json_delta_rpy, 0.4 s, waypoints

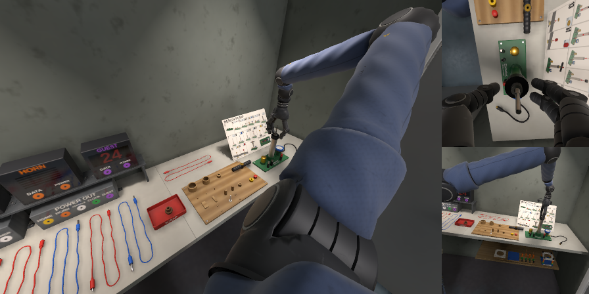R 282 -1030 213, 0 -1 -100, 88 -47 1, 60, tips 0 -42 176, 15 41 178, -15 41 178. Base. Head -57 33. Camera 99 -86 700, 45 -70 -55, -84 -54 0

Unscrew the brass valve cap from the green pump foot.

{"arm": {"position": {"x": 24.7, "y": 53.9, "z": 21.6}, "rotation": {"roll": 0.0, "pitch": 0.1, "yaw": 6.0}, "thumb": {"thumb_x": 0.0, "thumb_y": -0.2, "thumb_z": 0.0}, "index": {"index_x": 0.0, "index_y": -0.5, "index_z": -0.1}, "middle": {"middle_x": 0.0, "middle_y": -0.1, "middle_z": 0.0}}}
